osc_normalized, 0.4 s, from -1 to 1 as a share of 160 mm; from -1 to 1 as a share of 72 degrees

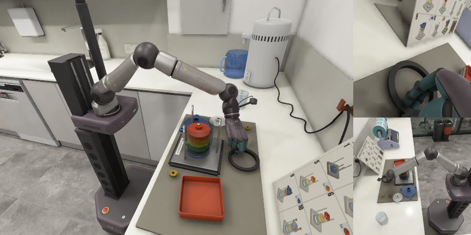R 731 -54 27, 1 -2 -100, 48 -88 2, 8, tips 15 34 124, 24 55 125, 7 57 125, -10 42 56, -22 42 51. Base. Camera 689 -626 567, -29 76 -57, 94 33 -5

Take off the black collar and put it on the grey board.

[0.000, -0.001, 0.022, 0.000, 0.000, 0.000, 0.68, -0.013, -0.141, 0.043, 0.016, 0.088, 0.025, 0.006, 0.082, 0.027, 0.000, 0.000, 0.000, 0.000, 0.000, 0.000, 0.000, 0.000, 0.000]
